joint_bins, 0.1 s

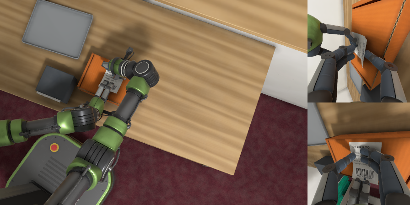R joints -6 29 49 60 -88 77, 589 -24 871, -6 34 -94, 18 -92 -34, 10, tips 0 -16 145, 12 11 145, -12 11 145. L joints -46 6 83 -15 -79 58, 521 -49 885, 83 16 -53, -52 -10 -85, 20, tips 0 20 145, 12 -17 147, -12 -17 147. Torso joints 735. Base. Camera 385 -345 2309, 13 8 -99, 56 -83 0

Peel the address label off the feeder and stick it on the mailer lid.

128 128 128 128 128 128 64 128 128 128 128 128 128 128 129 128 127 127 129 128 127 129 47 128 128 128 128 128 128 128 128 128 128 128 128 128
